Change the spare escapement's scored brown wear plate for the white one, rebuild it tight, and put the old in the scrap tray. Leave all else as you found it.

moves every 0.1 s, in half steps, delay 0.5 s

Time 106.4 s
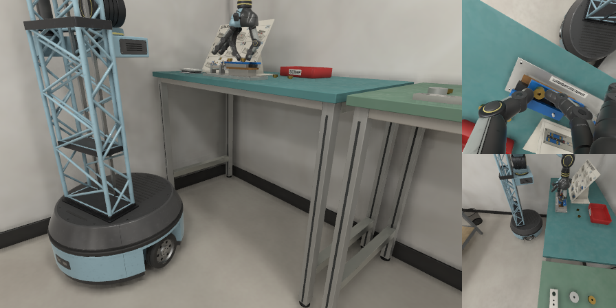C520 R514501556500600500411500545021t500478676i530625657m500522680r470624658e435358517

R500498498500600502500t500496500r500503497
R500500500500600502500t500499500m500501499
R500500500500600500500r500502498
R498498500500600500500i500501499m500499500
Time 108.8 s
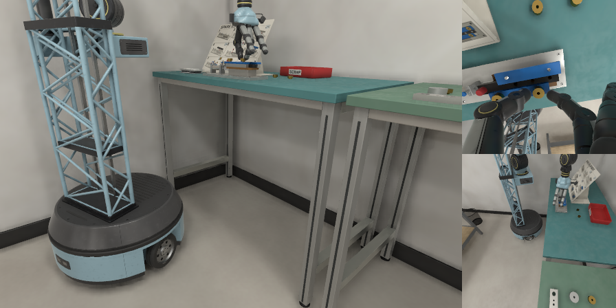C520 R514500555500600500526500403030t500472676i530623658m500525678r470625657e433349560

hold
R500500500t500501500i500503497m500499500r500502498
Rt500507500m500491500
hold
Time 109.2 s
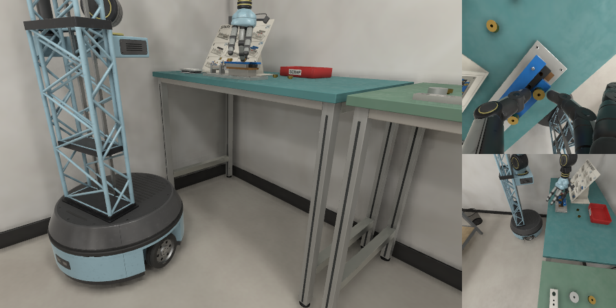C520 R514501555500600500475500403030t500472676i530623658m500525678r470625657e433350566

hold
Rt500505500m500493499
Rt500508500m500490498
Rt500510499m500486497
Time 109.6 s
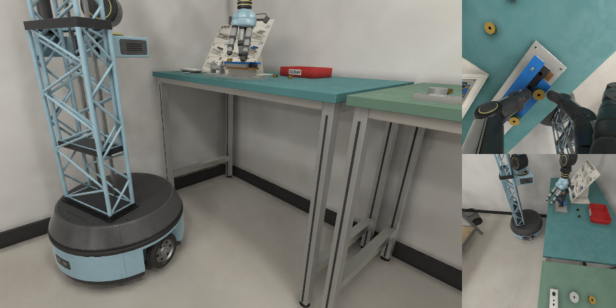C520 R514501555500600500475500403029t500473676i530624658m500525678r470625656e434350566

Rt500512498m500483495
Rt500513496m500481493
Rt500514494m500480492
hold
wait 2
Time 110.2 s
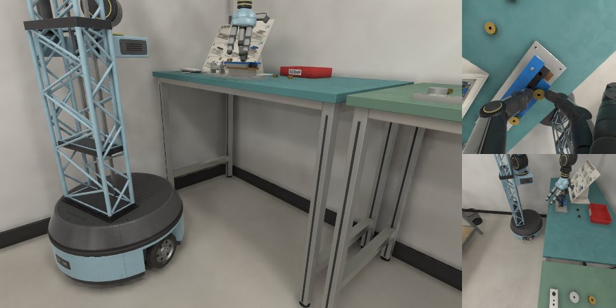C520 R514501555500600500475500403020t500477677i530624658m500520680r470626655e433350566

R498502500500492500500
R498502500500460500500
R500502500500424500500e499498468
R500502500500404500500
R498502500500398500500
R498502500500398500500
R500502498500398500500
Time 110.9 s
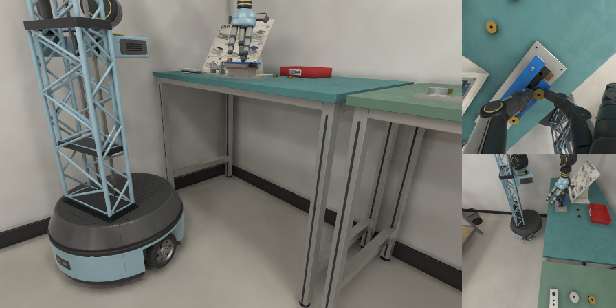C520 R514501556500600500486500401019t500478677i530624658m500520680r470626655e433350565

R500502498500398500500
R500502498500400500500e502500460
R500502498500400500500
R500502498500400500500
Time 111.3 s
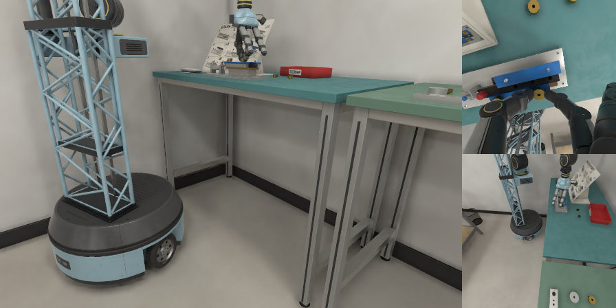C520 R514501556500600500554500416019t500478676i530624658m500520680r470626655e433350558

R500502500500398500500
R500502498500398500500
R500502498500400500500
R500500498500400500500e500506456
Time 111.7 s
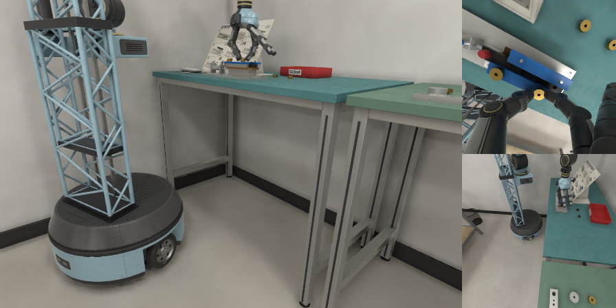C520 R514501556500600500593500464019t500478677i530624658m500520680r470626655e433350553

R500500500500400500500
R502502498500398500500
R502502500500398500500
R502500500502400500500
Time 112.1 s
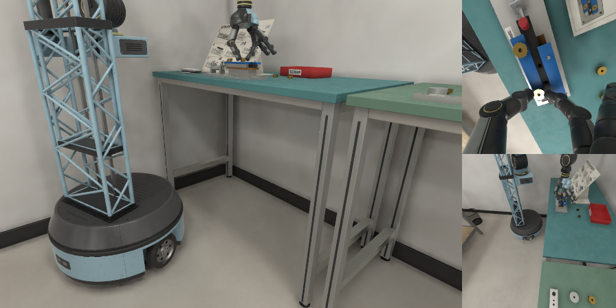C520 R514501556500600500590500544019t500478676i530624658m500520680r470626655e433350544

R500500500502400500500
R500502500500400498500e502512452
R502502500500400498500
R502500500500400500500
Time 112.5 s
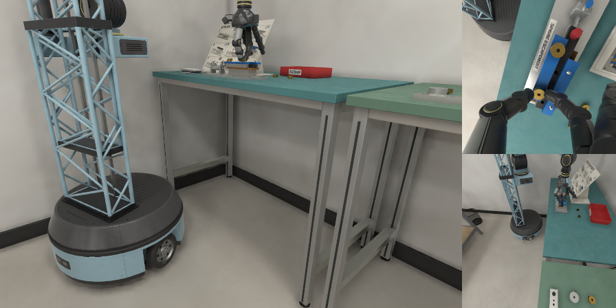C520 R514501556500600499546501589019t500478676i530624658m500520680r470626655e434351538

R502502502500400500500
R500502502500400500500
R500500502500402500500
R500500502500428500500
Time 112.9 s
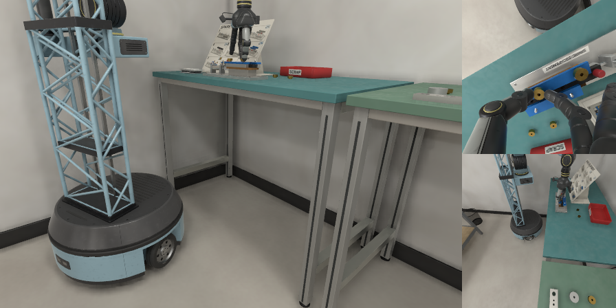C520 R514501555500600500467500594019t500478676i530624658m500520680r470626655e434354526

R500502502502468500500e501512476
hold
hold
Rt500501500m500496499
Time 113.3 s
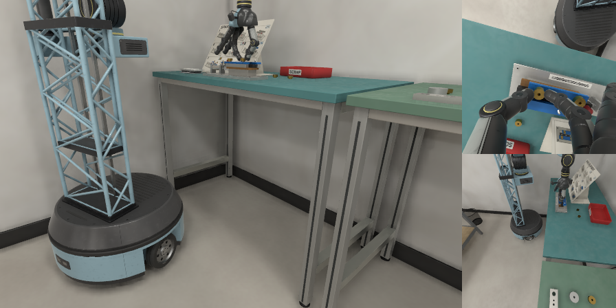C520 R514501555500600499413500549019t500478676i530624658m500520680r470626655e434357517

R500500502500500500500i500501499m500498500
Rt500501500i500501500m500499500
R500500502500502500500t500500499m500500499
R500498502500514500500m500500499
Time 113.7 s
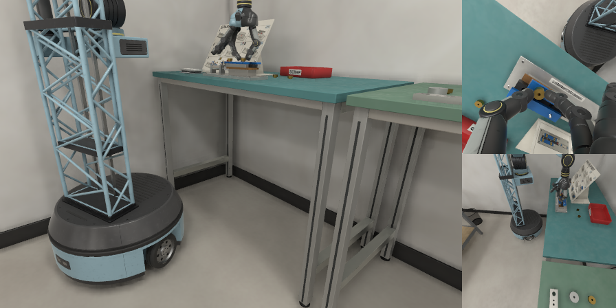C520 R514501555500600500407500536019t500478676i530624658m500520680r470626655e434359514

R500498502500530500500t500499499i500500501m500501499
R500496502500560500500t500498500i500501500m500502500
R500494500500588500500t500494500i500499501m500506500
R500494500500600500500i500501500m500505499r500499501e494480544
R500498500500600500500t500497500m500502499
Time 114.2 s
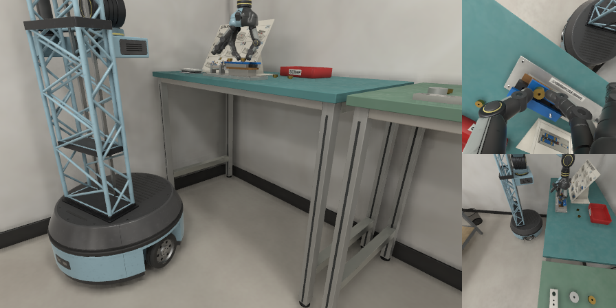C520 R514501555500600500407500537022t500477677i530623658m500522680r470626655e434359514

R500500498500600502500
R500500500500598502500r500499501
R500498500500598500500r500499501
R498500500500598500500
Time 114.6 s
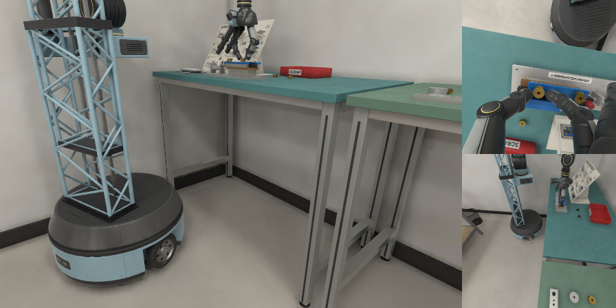C520 R514500556500600500435500576028t500474676i530623658m500525679r470626655e433356521

R498500500500598500500
R500500500500598500500e499494532
R500500500500598500500
R500500498500598500500
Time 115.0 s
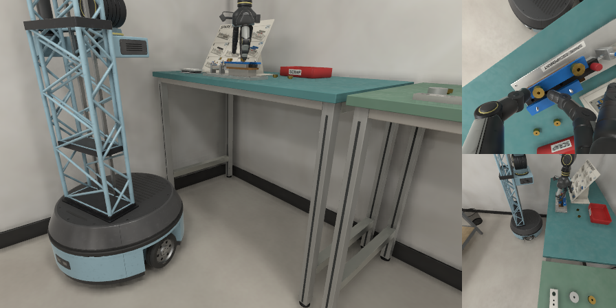C520 R514500556500600500502500600031t500472676i530624658m500526679r470625656e433353530

R500500500500598500500
R500500500500598500500
R500500500500598500500
R500498500500598500500e499498528
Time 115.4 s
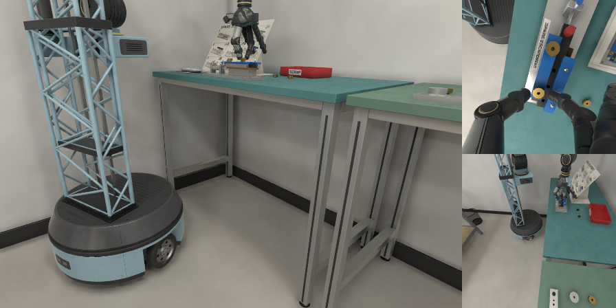C520 R514500556500600500568500573031t500472676i530624658m500526679r470625657e433351538

R498498500500598500500
R498500500500598500500
R500502502500598500500
R500500502500598500500
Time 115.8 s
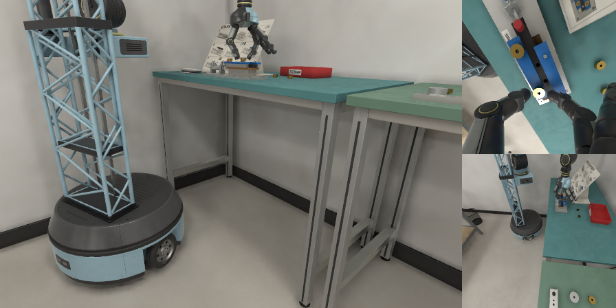C520 R514500555500600500600500502031t500472676i530624658m500526679r470625657e433349548

R500500498500598500500
R500500500500598500500e501500528
R500502500500598500500
R500504500500598500500
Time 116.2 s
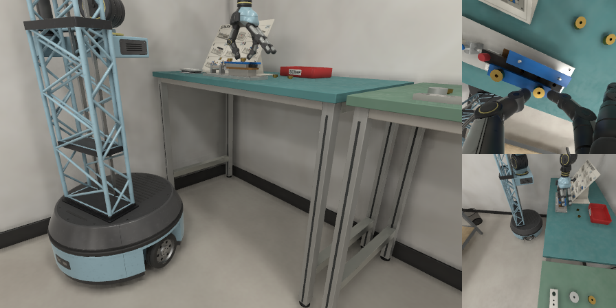C520 R514500556500600500576500435031t500472676i530624658m500526679r470625657e432349554

R500508500500596500500
R500506500500566500500
R500502500500528500500
hold
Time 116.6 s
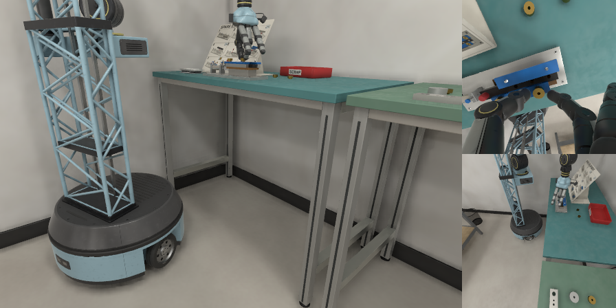C520 R514500555500600501514501401031t500472676i530624658m500526679r470625657e432349561

R500500500
Rt500508500i500502498m500494500r500501499
Rm500490500
hold
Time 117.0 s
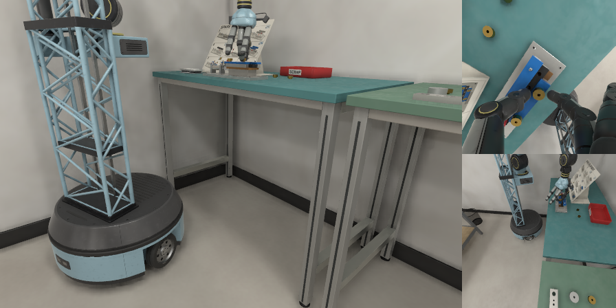C520 R514501555500600501467501406031t500472676i530624658m500526679r470625657e433350566

Rt500505499i500502498m500494499r500501499
Rt500507498m500491498
Rt500509497m500487496
Rt500511496m500484494
Rt500513495m500481492
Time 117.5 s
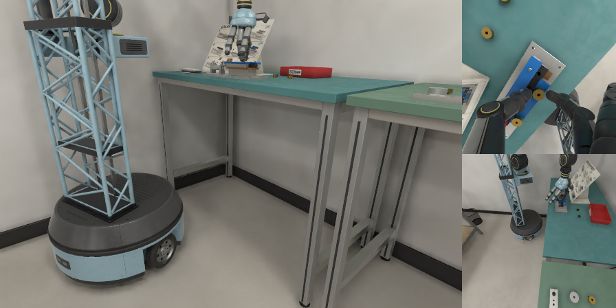C520 R514501555500600501467501406022t500476677i530624658m500521679r470625656e433350566

Rt500514494m500480492
Rt500516494m500480492
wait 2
R498500500498460500500
R498500500498420500500e499498468
R500500500500400500500
R500500498500400500500
R498500500500400500500
R498500498500400500500
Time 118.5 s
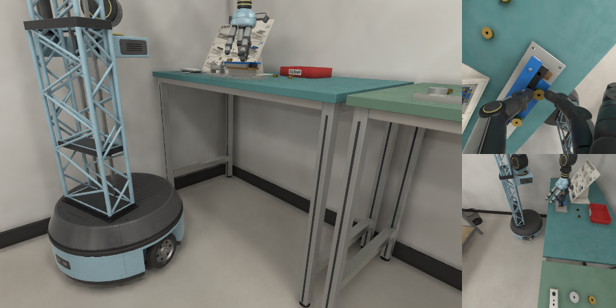C520 R514501556500600500477500403019t500478676i530624658m500520679r470626655e433350565

R500500498500398500500
R500500498500398500500
R500500498500400500500e502502460
R500500498500400500500
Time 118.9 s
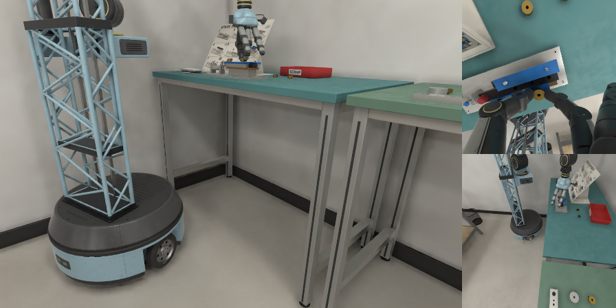C520 R514501556500600500538500408019t500478676i530624658m500520679r470626655e433350560

R500500498500400500500
R500500498500400500500
R500500498500400500500
R502500498500400500500
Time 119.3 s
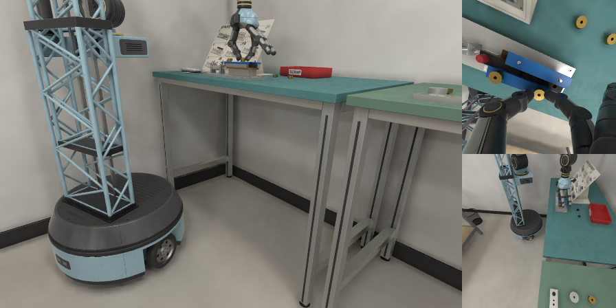C520 R514501556500600500590500457019t500478676i530624658m500520679r470626655e433349553

R502498498500400500500e500508456
R502498500500400500500
R502500500500400500500
R500500500500398500500
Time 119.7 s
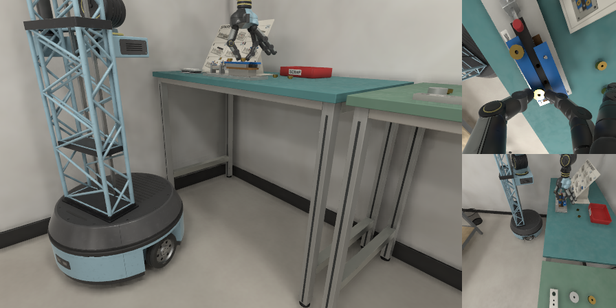C520 R514501556500600500593500536018t500479676i530624658m500520679r470626655e433350544

R500500500500400500500
R500500502500400500500e502512452
R500500502502400500500
R500500500502402500500
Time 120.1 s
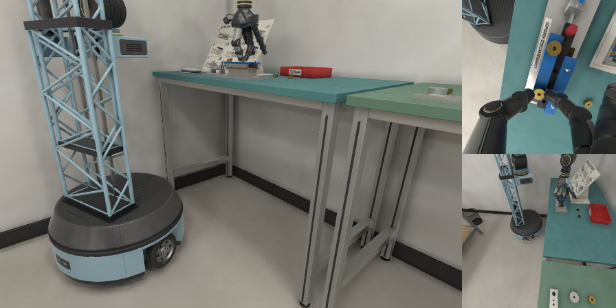C520 R514501555500600500545501589017t500479676i530624658m500520679r470626655e433352536

R498500502500402500500
R498500502500400498500
R498500502500402500500
R498502500500430500500
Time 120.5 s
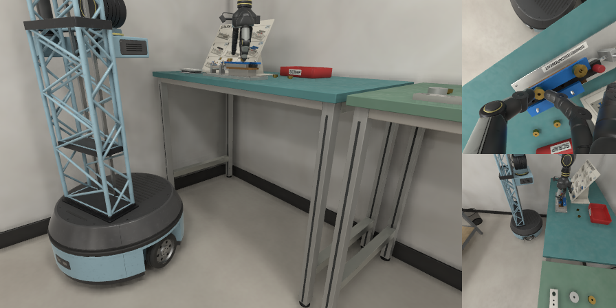C520 R514501555500600499474500596017t500480676i530624658m500520679r470626655e434354526

R500502500500468500500
hold
hold
Rt500499500m500497499
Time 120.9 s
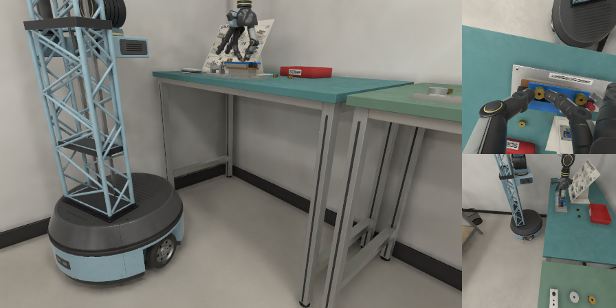C520 R514501555501600500422501562017t500480676i530624658m500520679r470626655e434356520

Ri500501499m500499499
Rt500501500i500501500m500499500
R500500500502504500500t500501500m500499500
R500498500502514500500t500500499m500500499
R500496500500530502500t500499500m500501500e500496508
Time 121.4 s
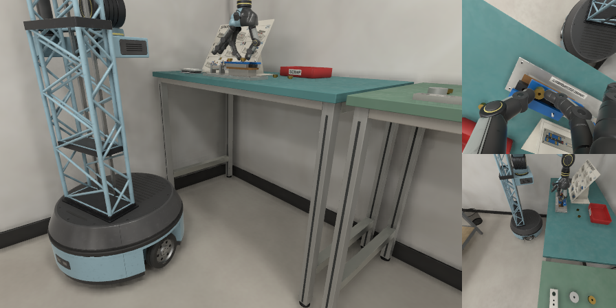C520 R514501555501600499410501543019t500479676i530624658m500521679r470626655e434358516

R500496502500560502500t500498500m500502500
R500496500500588500500t500494500m500506500
R498498500500600500500t500493500m500505499r500499501
R498498500500602500500t500495500m500503499
R500500500500602500500t500498500m500500499e498486542
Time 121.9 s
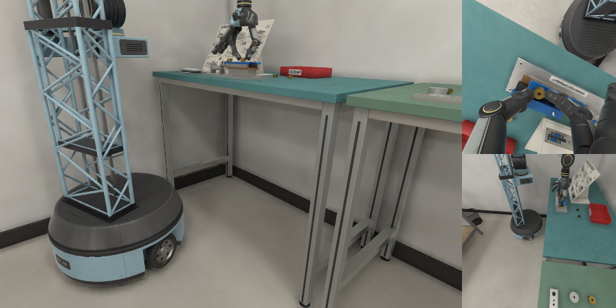C520 R514501555500600500413500549020t500478676i530624657m500522679r470626655e434358516

R500500500500600500500r500499501
R500500500500598500500m500499500
R500498500500598500500
R500498500500598502500
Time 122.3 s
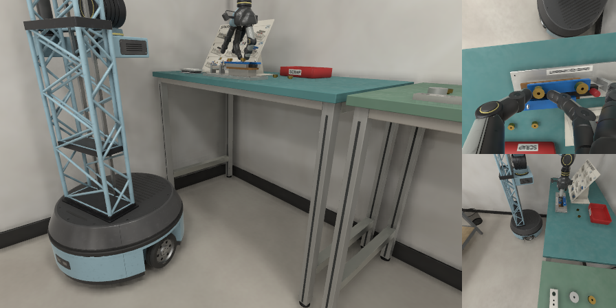C520 R514500555500600500466500594031t500472676i530625657m500526678r470626656e433354526

R500500500500596500500
R500502500500596500500
R498506502500598500500e503498528
R500512500500598500500
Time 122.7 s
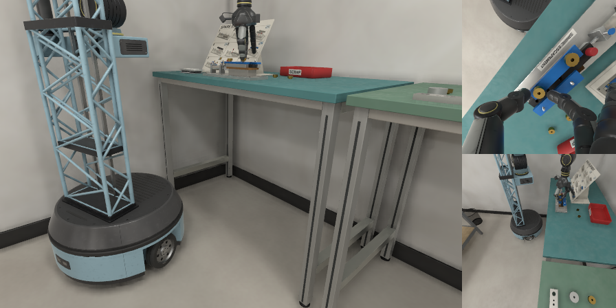C520 R514500555500600500537500593031t500472676i530625657m500526678r470625657e433351535

R500516498500580500500
R500510500500542500500
hold
hold
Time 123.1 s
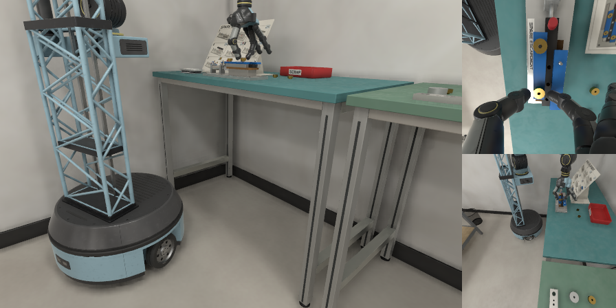C520 R514500555500600500585500553030t500472676i530625657m500525678r470625657e433350541

hold
Rt500505500i500502498m500491500r500501499
hold
hold
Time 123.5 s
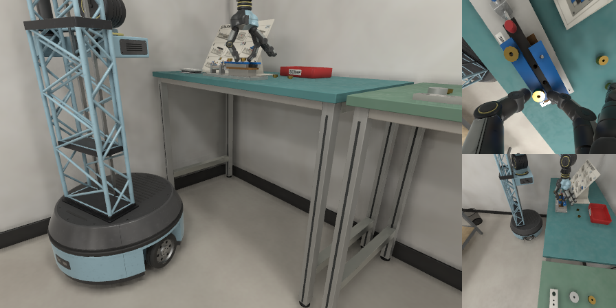C520 R514503555500600500600500510030t500472676i530625657m500525678r470625657e434351546

Rm500493499r500501499
Rt500504500m500489498
Rt500506500m500486496
Rt500507499m500483494
Rt500508499m500481493
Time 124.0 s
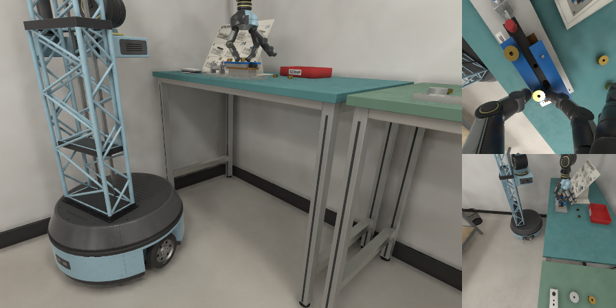C520 R514503555500600500599500511023t500475676i530626656m500521679r470625656e434351546

Rt500509497m500480492
Rt500510496
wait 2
R498500500500466500500
R498500500500430500500
R498500500500414500500
R498500500500412500500
R498500500500412500500
R498500498500412500500e502508460
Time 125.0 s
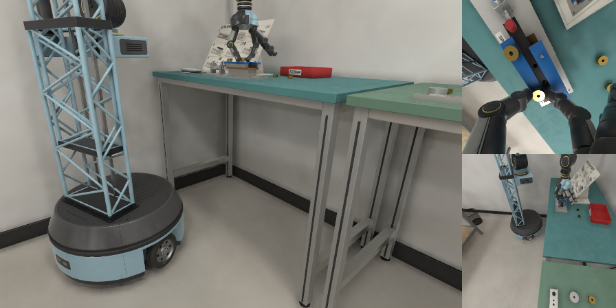C520 R514502555500600500599500511020t500477676i530626655m500519679r470626655e434350546

R498500498500412500500
R498500498498412500500
R498500498498412500500
R498500498500418502500t500499500m500496498
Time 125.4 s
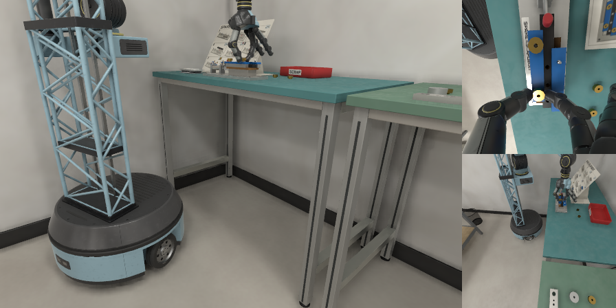C520 R514503555500600500574500568019t500477676i530626655m500519679r470626655e434351539

R496500498500446502500t500502499m500491496
R490500498500476502500t500503499m500487495
Rt500505498m500483493
Rt500506498m500480492
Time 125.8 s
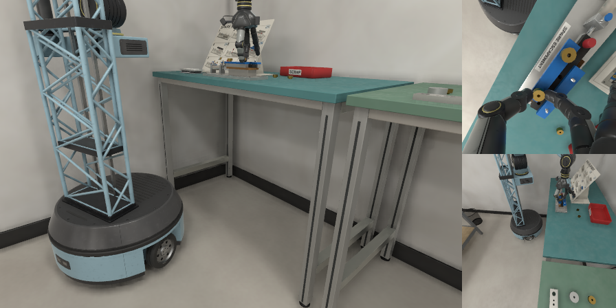C520 R514503555501600500527500596019t500477676i530626655m500519679r470626655e434353533

R488500498t500508497
R494500500t500510497
R500498500
R500496500
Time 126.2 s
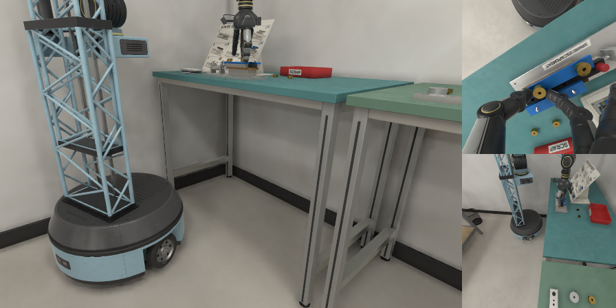C520 R516502556501600500488500599024t500475676i530626655m500523680r470626655e435354528

R498496500t500502500m500493498
R496494500m500495499
R498492498t500497501m500494499
R498490498t500497500
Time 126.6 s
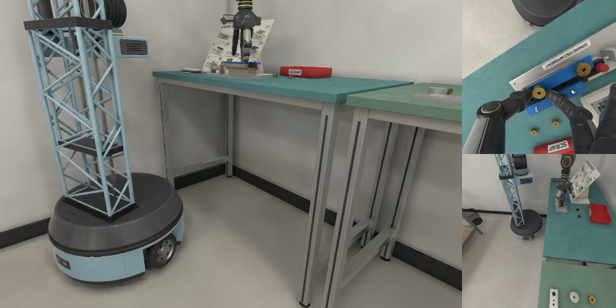C520 R516502556501600500488500599024t500475676i530626655m500522680r470626655e435354528

R498490498m500492497e494498496
R498486498t500500499m500491496e492496496
R498484498t500501500m500491496e492496498
R500484500m500491495
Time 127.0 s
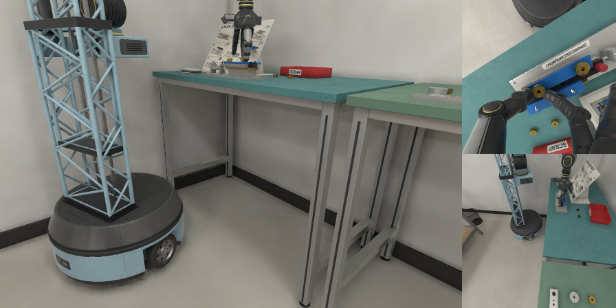C520 R516502556500600500488500599017t500478676i530626655m500518679r470626655e435354528

R500486500t500501500m500495497
R500490500t500501500m500503501
R500492500m500507504
hold
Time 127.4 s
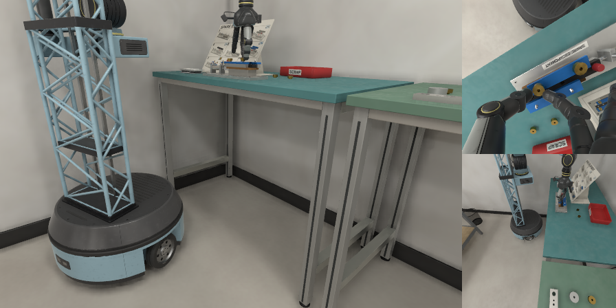C520 R516500556500600500487500599018t500476676i530626655m500517678r470626655e434354528

Rm500504502
Rm500502501
hold
R500500500500506500500t500501500i500498502m500504500r500498502
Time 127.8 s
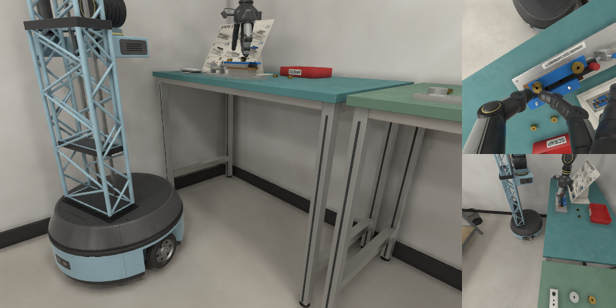C520 R515497556500600500487500599011t500477676i530626655m500510675r470626655e432352528

R498502500500540500500t500497500m500508500
R498502500500578500500t500495500m500509500
R496502500500596500500m500507500
R496502500500598500500
R496502500500598500500e499494532
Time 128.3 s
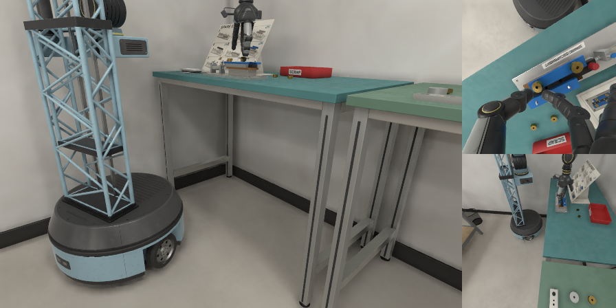C520 R516497556500600500487500599016t500477676i530626655m500516678r470626655e432352528

R496504500500600502500
R496504498500600502500
R496502500500598500500
R496504502500586500500
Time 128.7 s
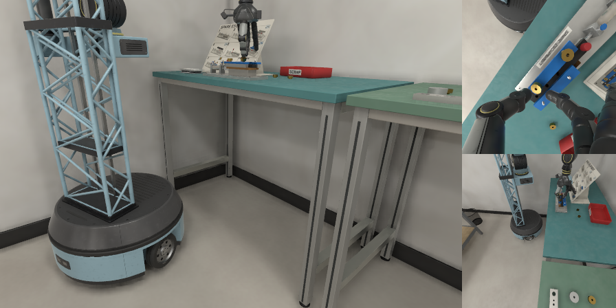C520 R515497556500600500533500594027t500474676i530625657m500524678r470624657e432351534

R498510500500550500500
R500516498500516500500
R500516500
R498514500
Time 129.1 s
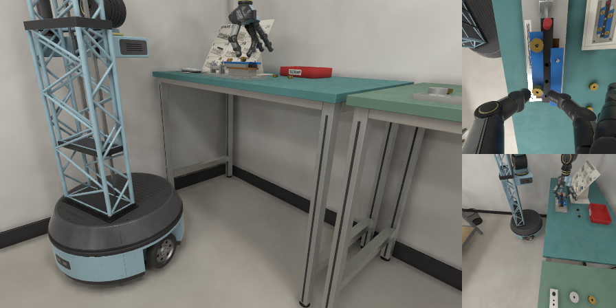C520 R515498555499600500587500549030t500472676i530625657m500525678r470624657e432350541

R500512502
R500510500
hold
hold
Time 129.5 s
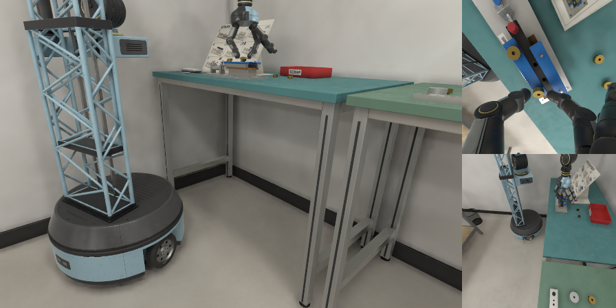C520 R514500555500600500599500510030t500472676i530625657m500525678r470624657e433350545

hold
R502500498
R502500496
hold
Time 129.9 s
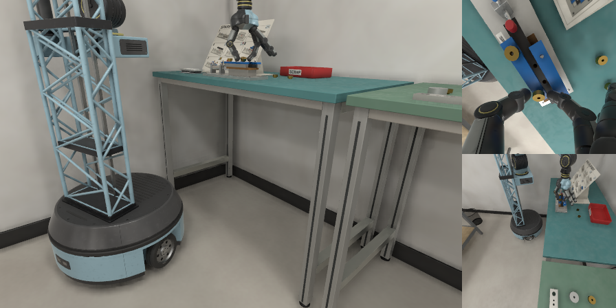C520 R514503555500600500599500511030t500472676i530625657m500525678r470624657e434351545

hold
hold
Rt500507500i500502498m500491500r500502498
hold
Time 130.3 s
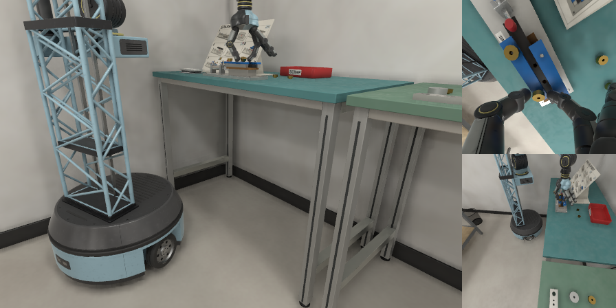C520 R514503555500600500599500511030t500472676i530625657m500525678r470624657e434351545

hold
Rt500505500m500494499
Rt500507499m500490498
Rt500509498m500487496
Rt500511497m500483495
Rt500512496m500481493
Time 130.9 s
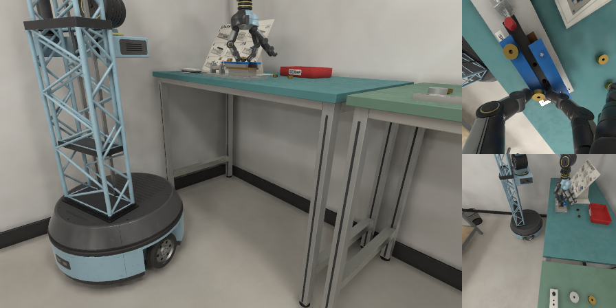C520 R514503555500600500599500511021t500476676i530626656m500521679r470626656e434351545

Rt500513495m500480492
Rt500513494
Rt500514494
Rt500514493
